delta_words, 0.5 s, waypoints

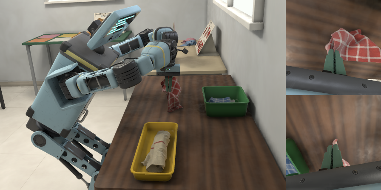R 98 503 1392, 0 100 1, -99 0 11, 2. L 126 503 1604, -1 99 -13, -12 -13 -98, 2. Base. Camera 645, -2 35 93, 100 6 0

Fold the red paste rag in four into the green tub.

R left 69 down 71 away 8 tipaway 0 open 1 L left 67 down 74 away 7 tipaway 2 open 1 B500500500
